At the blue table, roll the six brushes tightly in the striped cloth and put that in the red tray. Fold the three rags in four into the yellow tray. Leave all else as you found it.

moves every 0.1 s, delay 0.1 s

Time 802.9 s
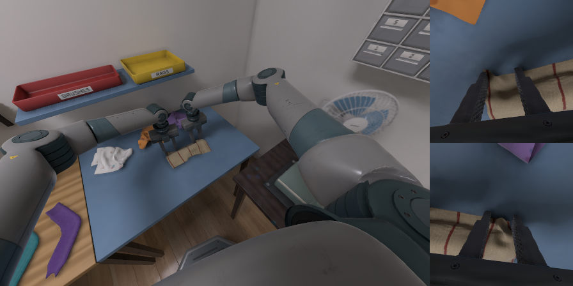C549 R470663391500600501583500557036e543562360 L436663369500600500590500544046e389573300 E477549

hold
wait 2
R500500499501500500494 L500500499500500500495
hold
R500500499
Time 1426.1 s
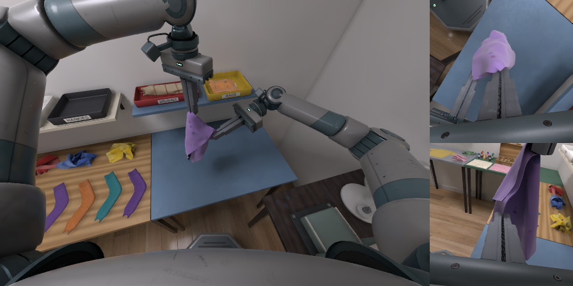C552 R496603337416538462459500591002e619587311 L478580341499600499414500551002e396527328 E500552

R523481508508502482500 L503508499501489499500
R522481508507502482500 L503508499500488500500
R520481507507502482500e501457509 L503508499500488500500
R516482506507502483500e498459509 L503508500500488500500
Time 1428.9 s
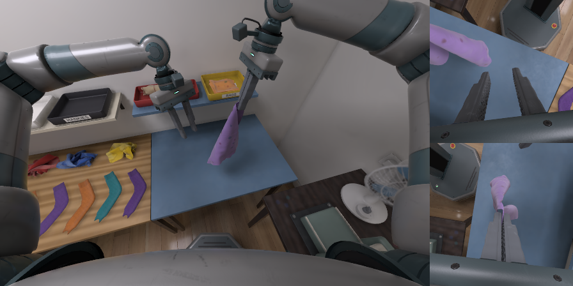C552 R518578346480598494472501596002e609529322 L473602337523595478432500427039e378542321 E500552

R504496501501501496500 L498514498493484491500
R504497501501501496500 L498515498493483489500
R504497501501501496500 L499515499494482487500e473523478
R503497501501502496500 L499515500494482486500
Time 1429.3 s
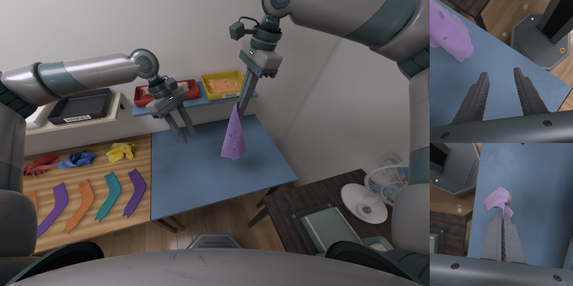C552 R520577347485599495473501596002e608527323 L472608337538589476448499414043e370550316 E500552

R503496500501502496500 L500515500495483486500
R503496500501501496500 L500516500495484486503
R503497500502501496500 L501516500495485485500
R503498500501501497500 L501516500496486484500
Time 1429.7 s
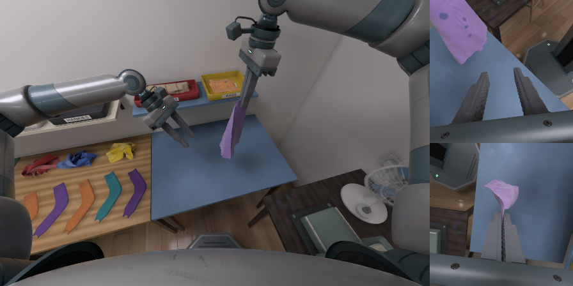C552 R521577348490599497474501597002e606525323 L472614337558579481468500405046e360559307 E500552

R503498500501501497500 L502515501496487484500
R503498500501501498500 L502515501497489485500
R502498500501501498500 L502515502498491485500
R502499499501502498500 L503515502499493485500
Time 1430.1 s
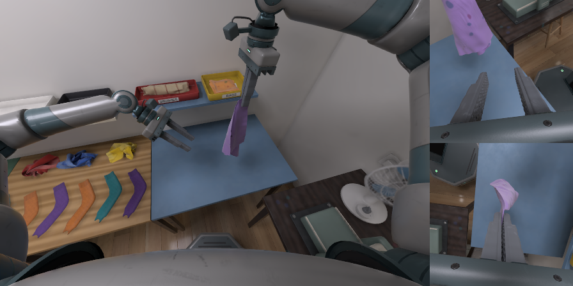C552 R522576348494600498476500597002e605523323 L472620338574566487484499401046e353569297 E500552

L505515502500494485500
R501499499500501498500 L506516503500494484500e498530484
R501499499500501498500 L507517504500494483500e500533484
L508517504500494483500
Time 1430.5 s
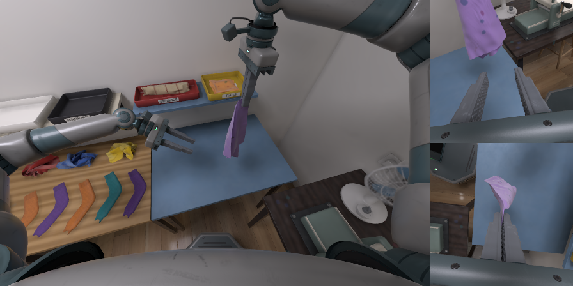C552 R522576349496600499477500597002e604522324 L474626339586550493492501400046e351579290 E500552

R501499499501501499500 L509517505500493483500
R501499498501501499500 L509516505500493484500
R501499498501501498500 L508516505500493485500
L507515504500494486500
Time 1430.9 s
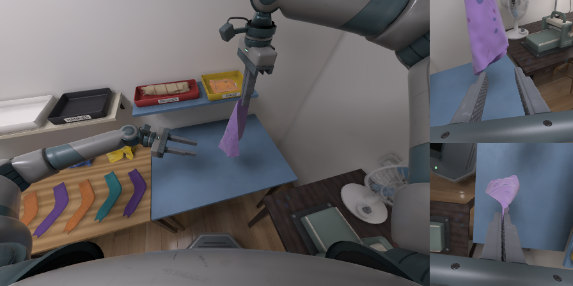C552 R522576349498600499478500598002e603521324 L476632341595531500500501400046e352593283 E500552

R501499499500501499500 L507513503500494487500
L506510503500495490500e514536484
R502500499500501499500 L505508503500496492500e513530486
Le510520492
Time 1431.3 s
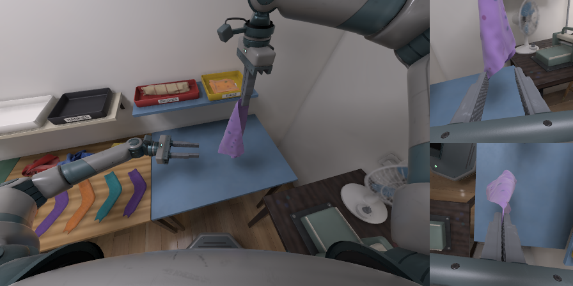C552 R522576349500600500479500598002e602521324 L479637343599515507507500400046e356606277 E500552

hold
hold
hold
hold
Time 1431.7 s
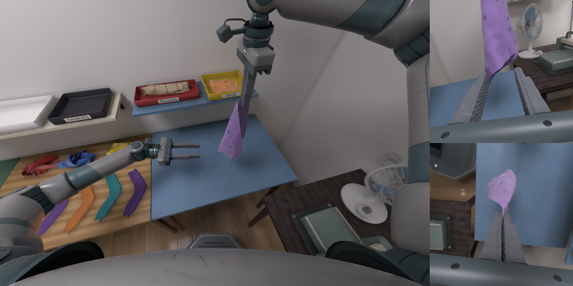C552 R522576349500600500480501598002e602521324 L479638344599511509509500400046e358611274 E500552

hold
L502499498
R502499498 L503499498
hold
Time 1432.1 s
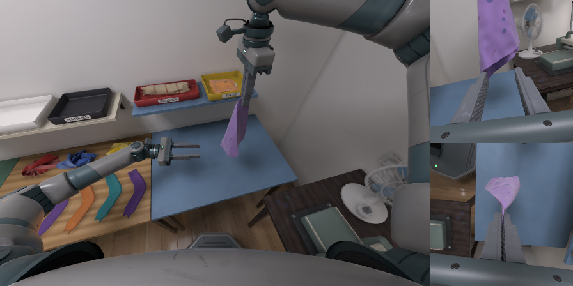C552 R522576349500600500480501598002e602521324 L479638344599511509509500400046e358611274 E500552

L502499499
hold
hold
hold
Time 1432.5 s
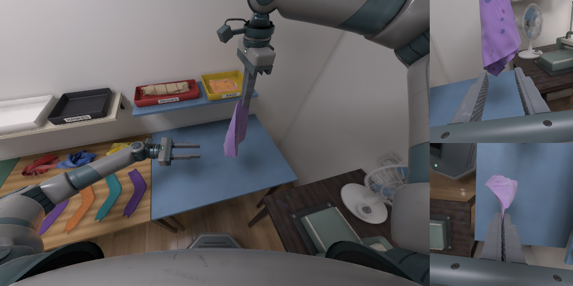C552 R522576349500600500480500598002e602521324 L480638344599511509509500400046e358611275 E500552

hold
hold
hold
hold
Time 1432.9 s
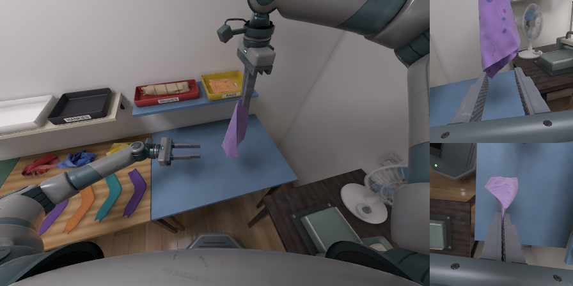C552 R522576349500600500480501598002e602521324 L480638344599511509509500400046e358611275 E500552

hold
hold
hold
hold
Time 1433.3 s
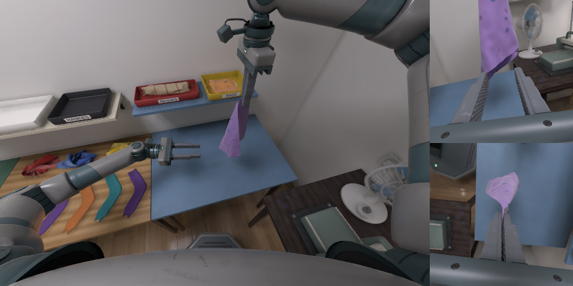C552 R522576349500600500480501598002e602521324 L480638344599511509509500400046e358611275 E500552

hold
hold
hold
hold
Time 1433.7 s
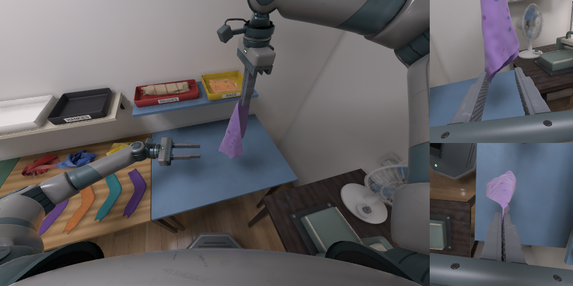C552 R522576349500600500480501598002e602521324 L480638344599511509509500400046e358611275 E500552

hold
hold
hold
hold
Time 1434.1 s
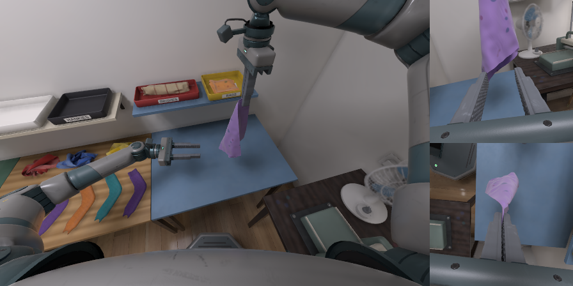C552 R522576349500600500480501598002e602521324 L480638344599511509509500400046e358611275 E500552

hold
hold
hold
hold
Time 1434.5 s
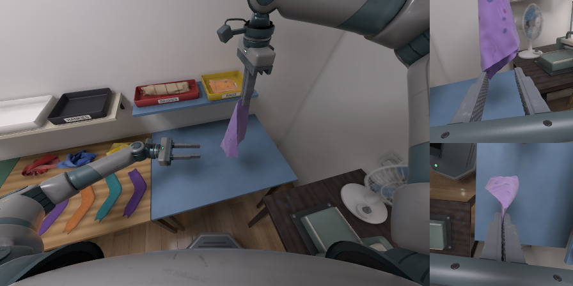C552 R522576349500600500480501598002e602521324 L480638344599511509509500400046e358611275 E500552

hold
hold
hold
hold
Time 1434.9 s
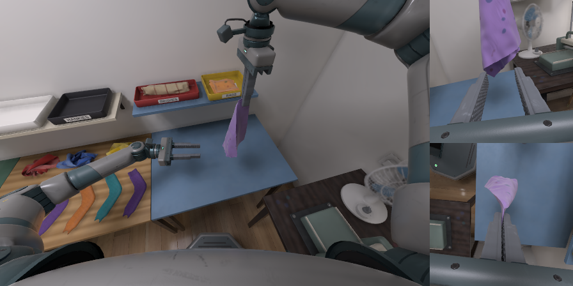C552 R522576349500600500480501598002e602521324 L480638344599511509509500400046e358611275 E500552

R501499499500504500500 L501499499500499500500
R501499498500508500500 L502499498
R501499498500511500500 L502498498500498500500e503507495
R501499498500512500500 L502498498
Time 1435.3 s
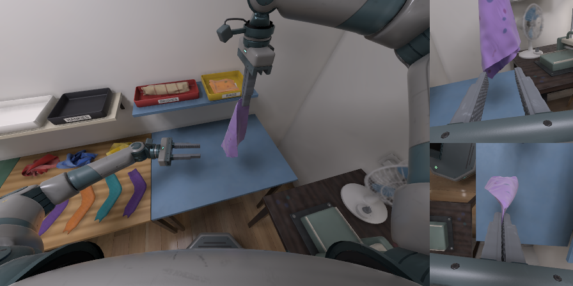C552 R522576349500600499484501599002e602521324 L480638343599511510510500400046e358611274 E500552

R502499498501513500500 L502498498
R502499497501515501500 L502499498500498500500
R501499497500516501500e501495498 L502498497
R501499498500516500500 L502498497500498500500
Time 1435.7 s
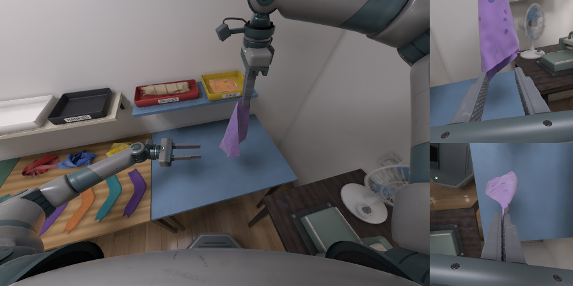C552 R522576348500600500500500600002e602520324 L480638343599511511512500401046e359613273 E500552

R501499498500516500500 L502498497500498499500
R501499497500517500500 L502498497500498499500
R501499497500518500500 L502498497500498500500
R501499497500519500500 L503498497501498500497
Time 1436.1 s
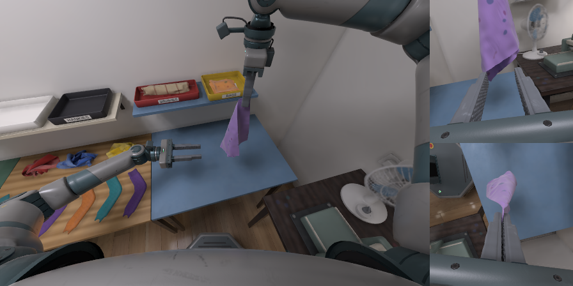C552 R522576348500600500521500598002e603518323 L481638342598510514514499401046e358614271 E500552

R501499497500520500500 L503498497501498500500
R501499497500520500500 L503498497500498500500
R502499497501521500500 L502497497500497500500
R502499498501521500500e500494497 L502498497
